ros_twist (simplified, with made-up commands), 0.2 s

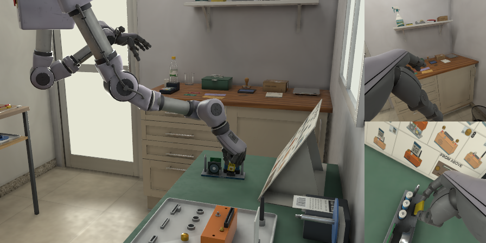R 560 -273 61, 3 29 -96, 67 -72 -20, 9, tips 14 29 124, 22 63 125, 5 45 63, -12 43 56, -28 40 51. L 438 332 419, 62 -12 -77, -64 -65 -41, 96, tips 15 13 123, 26 -106 124, 5 -107 125, -16 -106 122, -40 -102 103. Base. Camera -118 -1329 550, 40 88 -26, 91 -41 -1

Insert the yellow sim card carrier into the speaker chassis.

right_twist: {linear: {x: 0.006, y: 0.003, z: -0.016}, angular: {x: -0.03, y: 0.08, z: -0.08}}
right_gripper: {position: 0.000}
right_thumb: {thumb_x: 0.000, thumb_y: 0.000, thumb_z: 0.000}
right_index: {index_x: 0.000, index_y: 0.000, index_z: 0.000}
right_middle: {middle_x: 0.000, middle_y: 0.000, middle_z: 0.000}
right_ring: {ring_x: 0.000, ring_y: 0.000, ring_z: 0.000}
right_little: {little_x: 0.000, little_y: 0.000, little_z: 0.000}
left_twist: {linear: {x: 0.000, y: 0.000, z: 0.000}, angular: {x: 0.00, y: 0.00, z: 0.00}}
left_gripper: {position: 0.096}
left_thumb: {thumb_x: 0.000, thumb_y: 0.000, thumb_z: 0.000}
left_index: {index_x: 0.000, index_y: 0.000, index_z: 0.000}
left_middle: {middle_x: 0.000, middle_y: 0.000, middle_z: 0.000}
left_ring: {ring_x: 0.000, ring_y: 0.000, ring_z: 0.000}
left_little: {little_x: 0.000, little_y: 0.000, little_z: 0.000}
cmd_vel: {linear: {x: 0.000, y: 0.000}, angular: {z: 0.00}}
